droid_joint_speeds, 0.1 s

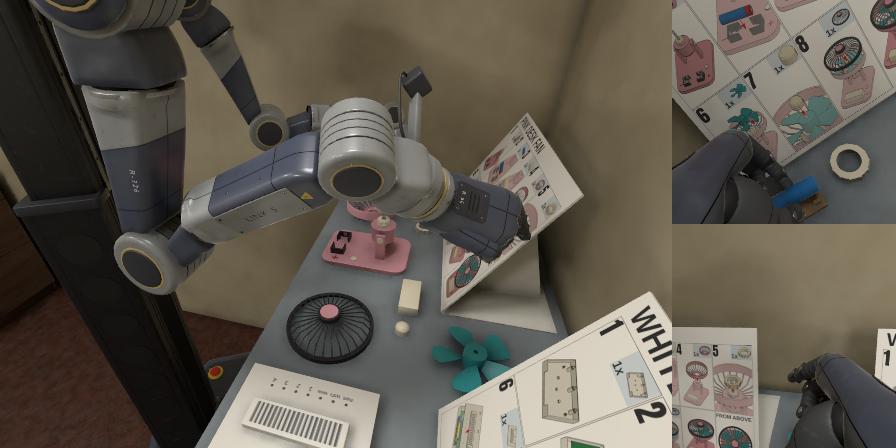R joints 18 -4 13 121 32 -73 22, 447 -267 238, 38 55 -74, 82 -57 0, 72, tips 15 -12 123, 15 106 124, 6 44 75, -10 40 66, -21 39 60. L joints 6 28 -7 57 30 -58 -39, 585 141 40, -6 -9 -99, -86 51 0, 5, tips 15 -31 124, 16 -59 125, 7 -44 68, -9 -40 59, -21 -39 54. Torso joints 684. Base. Camera 191 -602 490, 17 83 -54, 98 -22 -3

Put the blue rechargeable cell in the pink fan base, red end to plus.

[0.00, 0.00, 0.00, 0.00, 0.00, 0.00, 0.00, 0.25, 0.000, 0.000, 0.000, 0.000, 0.000, 0.000, 0.000, 0.000, 0.000, 0.000, 0.000, 0.000, 0.000, 0.000, 0.000, 0.03, -0.01, -0.10, 0.40, 0.13, -0.51, -0.34, 1.00, 0.000, 0.000, 0.000, 0.000, 0.000, 0.000, 0.000, 0.000, 0.000, 0.000, 0.000, 0.000, 0.000, 0.000, 0.000, 0.000, 0.000, 0.000, 0.00]
